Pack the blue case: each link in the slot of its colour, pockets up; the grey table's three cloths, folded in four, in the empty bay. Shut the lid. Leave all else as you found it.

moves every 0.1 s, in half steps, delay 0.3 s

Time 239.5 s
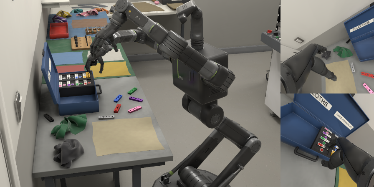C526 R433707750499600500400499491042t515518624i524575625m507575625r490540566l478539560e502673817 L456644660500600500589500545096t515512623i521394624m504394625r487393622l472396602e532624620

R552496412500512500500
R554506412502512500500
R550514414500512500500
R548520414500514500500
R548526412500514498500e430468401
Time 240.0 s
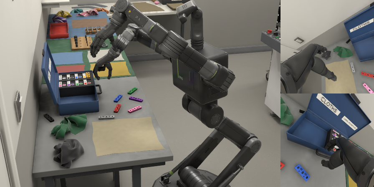C526 R446707728500600500400500500042t515518624i524575625m507575625r490540566l478539560e488665807 L456644660500600500589500545096t515512623i521394624m504394625r487393622l472396602e532624620

R548528412500514500500e435470389
R546528414500514500500e443478383
R544532422500514500500e451494386
R537536436500512500500e464506402
R526538453498508500500e477512429
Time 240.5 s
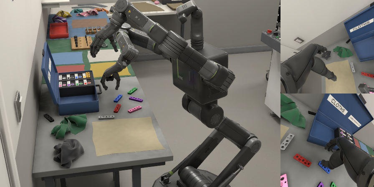C526 R458713706499600500401499512042t515518624i524575625m507575625r490540566l478539560e471657783 L455644660500600500589500545096t515512623i521394624m504394625r487393622l472396602e532624620

R515540473498504500500
R509536488500502500500
R504530496
R504518498
R502508500
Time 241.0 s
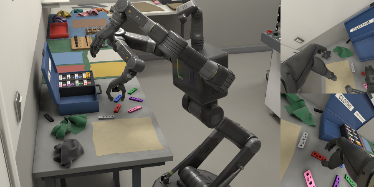C526 R465723694500600500402500520042t515518624i524575625m507575625r490540566l478539560e463658760 L456644660500600500589500545096t515512623i521394624m504394625r487393622l472396602e532624620

hold
hold
hold
R504506498
R504516498
R502526496
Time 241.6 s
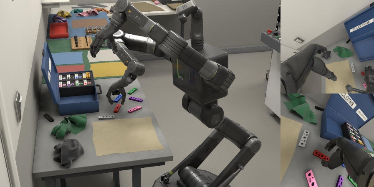C526 R465727693500600500402500520042t515518624i524575625m507575625r490540566l478539560e462660759 L456644660500600500589500545096t515512623i521394624m504394625r487393622l472396602e532624620

R502526498
R502524498
R502516498498500500500
hold
hold
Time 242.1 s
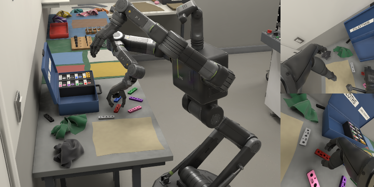C526 R465732693500600500402500520042t515518624i524575625m507575625r490540566l478539560e461663758 L455644660500600500589500545096t515512623i521394624m504394625r487393622l472396602e532624620

hold
Rt500505500i500495500m500495500
hold
Rt500505500m500495500
Rt500504500i500496500m500495500
Rt500504500i500496500m500495500
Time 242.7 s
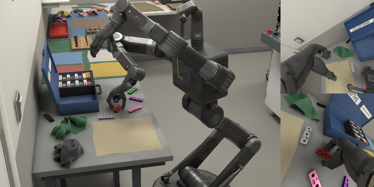C526 R465734693500600500402500520040t515519624i524574625m507575625r490540566l478539560e461665758 L456644660500600500589500545096t515512623i521394624m504394625r487393622l472396602e532624620

Ri500496500m500495500
Rt500504500i500495500m500495500
Rt500504500i500496500m500495500
Rt500504500i500495500m500495500
Rt500499500i500495500m500499500
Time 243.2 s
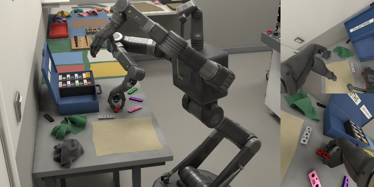C526 R465734693500600500402500520025t515526624i524566625m507566625r490540566l478539560e461665758 L456644660500600500589500545096t515512623i521394624m504394625r487393622l472396602e532624620

Rt500503499i499499499m500498499
Rt501510498i499497499m499496498r500500498l501500498
Rt501517495i499496498m499493497r500500497
Rt501518495i499493498m499492497l501500497
Rt501517495i499492498m500491497r500500497l501500497
